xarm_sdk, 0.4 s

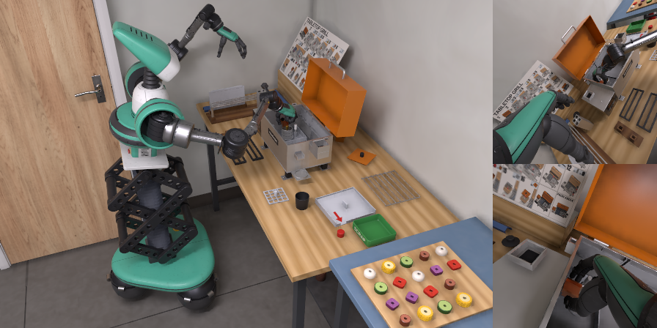R 650 -12 127, 0 28 -96, 100 2 0, 34, tips 15 22 125, 24 71 126, 7 71 125, -10 40 60, -22 40 54. L 462 203 403, -1 0 -100, -91 42 1, 96, tips 15 12 123, 21 -106 124, 4 -106 125, -13 -107 122, -28 -104 102. Base. Camera -51 -1817 1265, 22 78 -58, 96 -29 -4
right.set_servo_cartesian([649.6, -12.4, 127.1, 179.9, -16.3, 91.0])
right.set_gripper_position(303)
right.move_thumb(15.2, 21.8, 124.6)
right.move_index(23.8, 71.5, 126.0)
right.move_middle(6.6, 70.7, 125.3)
right.move_ring(-10.0, 40.1, 60.2)
right.move_little(-21.9, 39.9, 53.8)
left.set_servo_cartesian([462.5, 202.9, 403.2, 179.6, 0.0, -115.0])
left.set_gripper_position(850)
left.move_thumb(15.1, 12.0, 123.1)
left.move_index(21.1, -105.7, 124.2)
left.move_middle(4.0, -106.2, 125.3)
left.move_ring(-12.5, -106.9, 121.5)
left.move_little(-28.1, -104.4, 102.2)
base.move(0.0, 0.0, 0.0)

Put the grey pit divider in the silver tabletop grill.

right.set_servo_cartesian([649.3, -12.3, 153.0, 179.9, -16.3, 91.0])
right.set_gripper_position(299)
right.move_thumb(15.3, 21.8, 124.6)
right.move_index(23.8, 71.3, 125.0)
right.move_middle(6.5, 71.2, 125.3)
right.move_ring(-10.1, 40.2, 63.1)
right.move_little(-20.8, 38.7, 58.3)
left.set_servo_cartesian([462.4, 202.7, 403.3, 179.6, 0.0, -115.0])
